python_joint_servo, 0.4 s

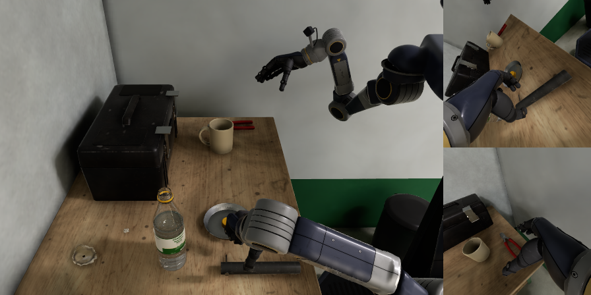R joints 74 55 -33 125 -128 101 -106, 440 -362 185, 56 43 -71, 60 -80 0, 96, tips 15 -10 124, 21 103 125, 4 103 125, -12 104 121, -28 103 103. L joints 45 74 -55 66 94 -96 -76, 559 251 67, 18 0 -98, 0 100 0, 49, tips 15 -15 124, 24 -79 125, 6 -79 125, -10 -40 66, -21 -39 60. Torso joints 478. Camera 617 720 663, -1 -82 -57, -100 1 0
right.servo_j([1.300, 0.958, -0.576, 2.185, -2.242, 1.770, -1.841])
right.gripper.move(0.096)
right.move_thumb(0.015, -0.010, 0.124)
right.move_index(0.021, 0.103, 0.125)
right.move_middle(0.004, 0.103, 0.125)
right.move_ring(-0.012, 0.104, 0.121)
right.move_little(-0.028, 0.103, 0.103)
left.servo_j([0.788, 1.294, -0.951, 1.148, 1.640, -1.669, -1.318])
left.gripper.move(0.049)
left.move_thumb(0.015, -0.015, 0.124)
left.move_index(0.024, -0.079, 0.125)
left.move_middle(0.006, -0.079, 0.125)
left.move_ring(-0.010, -0.040, 0.066)
left.move_little(-0.021, -0.039, 0.060)
torso.move(0.478)

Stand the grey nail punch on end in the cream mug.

left.servo_j([0.785, 1.227, -0.973, 1.130, 1.594, -1.625, -1.373])
left.move_index(0.024, -0.080, 0.125)
left.move_ring(-0.010, -0.040, 0.067)
